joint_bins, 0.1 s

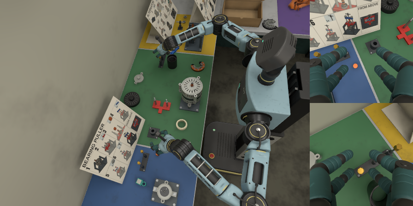R joints 82 52 -87 86 -131 72 -17, 643 -365 147, 52 -33 -79, -54 -84 0, 25, tips 19 -21 131, 19 21 131, -19 21 131, -19 -21 131. L joints 80 91 -75 126 -95 53 -78, 494 298 236, 61 -28 -74, -42 -91 0, 47, tips 19 32 131, 19 -32 131, -19 -32 131, -19 32 131. Torso joints 706. Base. Camera 333 563 1198, 21 -43 -88, -97 -22 -12

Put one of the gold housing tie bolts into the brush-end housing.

125 126 127 124 126 124 130 59 128 128 128 128 128 128 128 128 128 128 128 128 128 128 128 128 128 128 128 108 128 128 128 128 128 128 128 128 128 128 128 128 128 128 128 128
